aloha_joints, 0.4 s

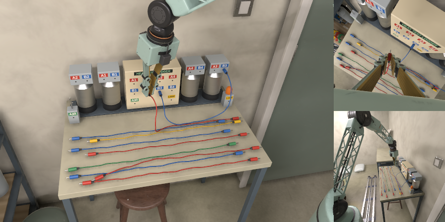R joints 45 29 96 -3 43 23, 616 -597 209, 13 -17 -98, -91 -40 -5, 12. Torso joints 15. Base. Camera 772 299 847, -20 -75 -63, -97 22 4
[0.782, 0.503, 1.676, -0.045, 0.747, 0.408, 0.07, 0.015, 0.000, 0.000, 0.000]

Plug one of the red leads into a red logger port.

[0.834, 0.515, 1.708, -0.174, 0.743, 0.732, 0.00, 0.015, 0.000, 0.000, 0.000]
